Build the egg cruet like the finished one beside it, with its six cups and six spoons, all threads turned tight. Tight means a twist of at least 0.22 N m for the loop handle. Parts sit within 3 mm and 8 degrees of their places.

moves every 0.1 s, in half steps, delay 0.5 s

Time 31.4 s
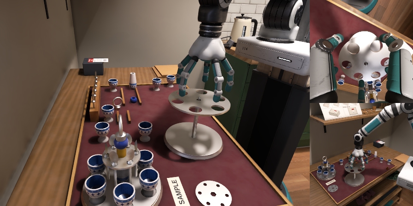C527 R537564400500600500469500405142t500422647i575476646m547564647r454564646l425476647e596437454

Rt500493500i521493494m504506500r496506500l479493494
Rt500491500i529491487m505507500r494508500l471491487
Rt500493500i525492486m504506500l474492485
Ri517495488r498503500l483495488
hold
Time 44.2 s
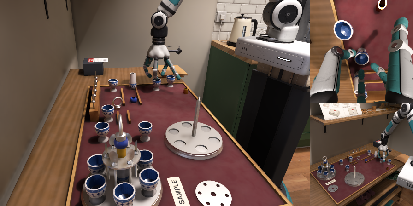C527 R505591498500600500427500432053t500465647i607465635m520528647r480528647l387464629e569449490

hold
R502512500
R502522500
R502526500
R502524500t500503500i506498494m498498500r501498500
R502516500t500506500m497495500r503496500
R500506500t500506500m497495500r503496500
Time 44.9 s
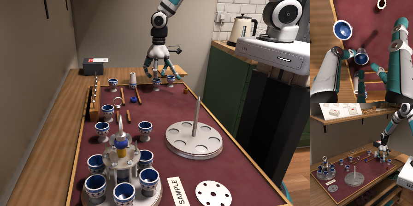C527 R505591498500600500427500432053t500465647i607465635m520528647r480528647l387464629e569450490

Rt500506500m497495500r503496500
Rt500506500m496495500r503496500
Rt500506500m496495500r503496500
Rt500502499m498498499r501499499
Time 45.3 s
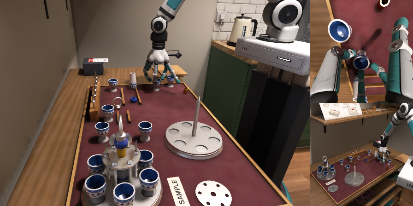C527 R506597498500600500427500432051t500467647i607465634m519527647r480527647l387464629e566453490

Rt500505497i503499497m497496497r503497498l502500502
Rt500508496i500499500m496494496r504495497l505501505
R502494500i497501503l506502505
R504474496i495502504l506502505
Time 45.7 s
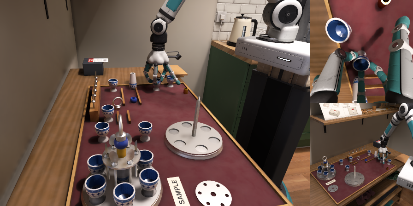C527 R505598497500600500427500432039t500473648i608465633m516522648r483523647l387464629e565453490

R510454484i494502504l506502505
R527440453i495502504l506502505
R544440421500498500500i494502504l506502504
R554450399i494502504l505502504
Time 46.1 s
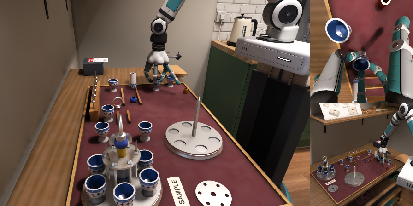C527 R505598497500600500427500432038t500474647i607465634m516521647r483523647l390464632e566453490

R561464387i497501502l504501503
R563474385500498498500i498501501l504501502
R565478385i498501501l501500500
R567480386498496500500
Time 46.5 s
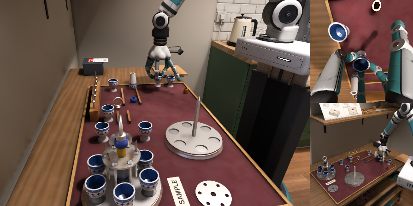C527 R509588490500600500427500432038t500474647i601467639m516521647r484522647l397467638e575444485

R567478388498496500500i497501501l503501501
R567476388
R567474388498498498500i497501501l506502503
R565470387498496498500i496501502l506502503
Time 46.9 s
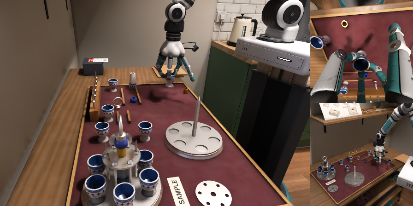C527 R522580466500600501428501431038t500474647i596469642m516521647r484522647l403468642e586437475

R563468387498496498500
R555468383498496498500
R547470381
R531478379498498498500
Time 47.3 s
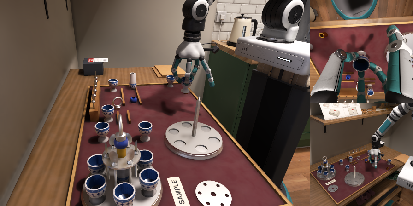C527 R537576441500600501429500429038t500474647i593470643m516521647r484522647l406469643e597434467

R513492382498498498500
R494530402498498498500
R484566430498498500500
R485586462498498500500
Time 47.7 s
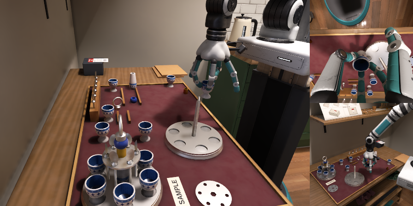C527 R550569416500600501431501427037t500474647i589471645m516521647r484522647l411471645e604433460

R492586486
R496566498
R498540502
R500524504
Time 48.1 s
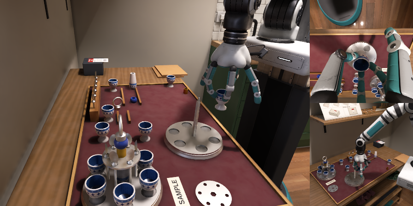C527 R552572392501600501432502426037t500474647i589471645m516521647r484522647l411471645e598440447

R500516504
R500508502
hold
hold
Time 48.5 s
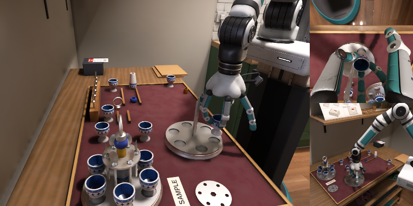C527 R551588388501600501433501426037t500474647i589471645m516521647r484522647l411471645e591448439

hold
hold
hold
R500498504
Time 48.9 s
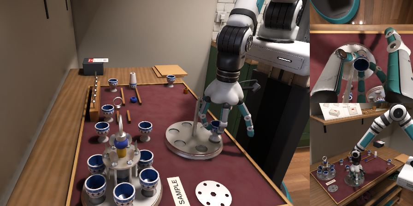C527 R551591388501600500433501426037t500474647i589471645m516521647r484522647l411471645e590449437

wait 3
R502502504
R502506504
R502512502
R502514502
R502508502
R502506504
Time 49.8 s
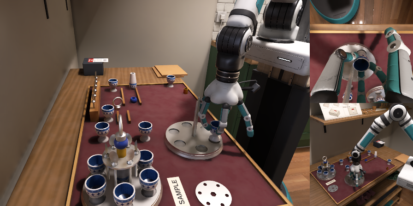C527 R551592388501600500433501426037t500474647i589471645m516521647r484522647l411471645e590449437

hold
hold
R504496506t500505498m496493497r504493497
R504490506
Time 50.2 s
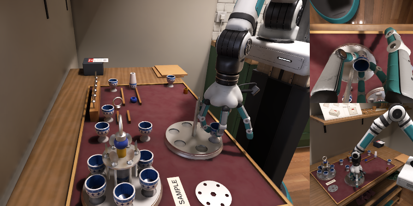C527 R551594388501600500433501426037t500475646i589471645m516522647r484523647l411471645e590450436

hold
R502492502
Rt500507497r504495498
R500496502
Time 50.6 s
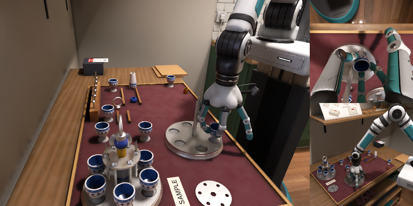C527 R550594388501600500433501426038t500475646i589471645m516522647r484523647l411471645e590450436

hold
hold
R500500502494498504500
R500502502492498506500
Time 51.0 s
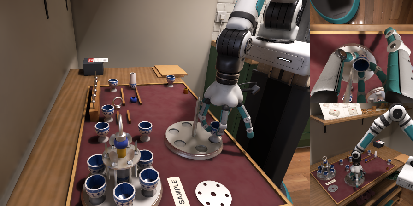C527 R551593389501600500433501426037t500474647i589471645m516521647r484522646l411471645e590449437

R502506502494500504500
R502512502
hold
R500502502
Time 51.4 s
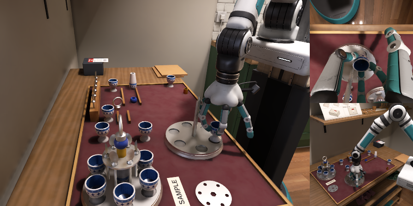C527 R551593388500600499433499426037t500474647i589471645m516521647r484522647l411471645e590449437

hold
hold
Rt500506498m497496499r503496499
R500502502t500502499m499499499r501499499
